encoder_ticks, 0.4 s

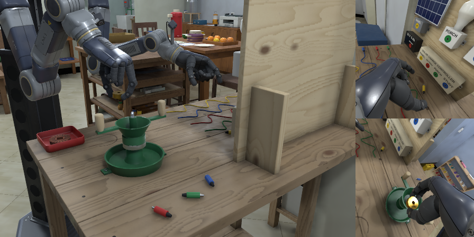R joints 8 26 7 108 11 -100 -19, 498 -252 997, 0 0 -100, 99 17 0, 24, tips 15 27 124, 24 66 126, 6 65 125, -10 43 56, -22 42 51. L joints -47 21 36 91 -23 -47 77, 618 57 971, 58 -55 -60, -69 -73 0, 50, tips 15 -2 124, 15 -91 126, 6 -43 74, -10 -40 66, -22 -39 59. Torso joints 642. Base. Camera 947 -855 1209, -40 84 -36, 90 43 0
2135,2345,2130,3275,2178,915,1827,24,15,27,124,24,66,126,6,65,125,-10,43,56,-22,42,51,1516,2283,2453,3081,1784,1517,2929,50,15,-2,124,15,-91,126,6,-43,74,-10,-40,66,-22,-39,59,642,0,0,2048

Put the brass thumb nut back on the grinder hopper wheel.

2251,2527,2108,2983,2457,769,1337,9,16,36,122,23,59,124,6,61,124,-10,43,56,-21,42,51,1515,2282,2453,3082,1783,1517,2930,50,16,-2,124,15,-91,126,6,-43,74,-10,-40,66,-21,-39,59,642,0,0,2048
